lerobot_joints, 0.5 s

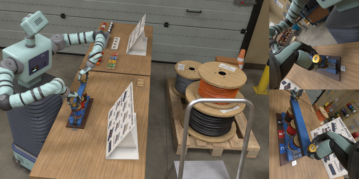R joints 71 61 -43 101 -113 83 146, 533 -148 999, 0 -1 -100, 47 88 -1, 27, tips 12 20 104, 20 59 105, 5 60 105. L joints 93 66 -73 110 147 -74 -31, 421 95 1000, -1 1 -100, 32 95 1, 27, tips 12 -19 105, 20 -58 105, 6 -58 105. Torso joints 215. Base. Camera 1468 -1171 2085, -37 73 -58, 87 49 6
{"right_j1.pos": 70.6, "right_j2.pos": 60.5, "right_j3.pos": -42.8, "right_j4.pos": 100.8, "right_j5.pos": -112.5, "right_j6.pos": 82.6, "right_j7.pos": 145.5, "right_grip.pos": 33, "right_thumb_x.pos": 12.1, "right_thumb_y.pos": 20.2, "right_thumb_z.pos": 104.4, "right_index_x.pos": 20.5, "right_index_y.pos": 59.4, "right_index_z.pos": 104.9, "right_middle_x.pos": 4.7, "right_middle_y.pos": 59.5, "right_middle_z.pos": 104.9, "left_j1.pos": 92.8, "left_j2.pos": 65.6, "left_j3.pos": -73.2, "left_j4.pos": 109.8, "left_j5.pos": 146.7, "left_j6.pos": -74.1, "left_j7.pos": -31.1, "left_grip.pos": 33, "left_thumb_x.pos": 12.0, "left_thumb_y.pos": -18.8, "left_thumb_z.pos": 104.8, "left_index_x.pos": 20.3, "left_index_y.pos": -58.1, "left_index_z.pos": 105.5, "left_middle_x.pos": 5.7, "left_middle_y.pos": -58.5, "left_middle_z.pos": 105.3, "t1.pos": 214.5, "forward.pos": 0.0, "left.pos": 0.0, "turn_left.pos": 0.0}

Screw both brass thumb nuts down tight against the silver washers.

{"right_j1.pos": 83.6, "right_j2.pos": 52.4, "right_j3.pos": -56.3, "right_j4.pos": 75.0, "right_j5.pos": -94.5, "right_j6.pos": 107.5, "right_j7.pos": 73.4, "right_grip.pos": 39, "right_thumb_x.pos": 12.0, "right_thumb_y.pos": 16.1, "right_thumb_z.pos": 104.4, "right_index_x.pos": 20.4, "right_index_y.pos": 61.0, "right_index_z.pos": 105.0, "right_middle_x.pos": 4.7, "right_middle_y.pos": 61.5, "right_middle_z.pos": 104.9, "left_j1.pos": 104.5, "left_j2.pos": 74.6, "left_j3.pos": -86.7, "left_j4.pos": 131.0, "left_j5.pos": 96.2, "left_j6.pos": -52.2, "left_j7.pos": 46.0, "left_grip.pos": 42, "left_thumb_x.pos": 13.0, "left_thumb_y.pos": -14.8, "left_thumb_z.pos": 104.9, "left_index_x.pos": 20.3, "left_index_y.pos": -62.1, "left_index_z.pos": 105.5, "left_middle_x.pos": 5.7, "left_middle_y.pos": -62.5, "left_middle_z.pos": 105.3, "t1.pos": 214.9, "forward.pos": 0.2, "left.pos": 0.0, "turn_left.pos": 0.0}
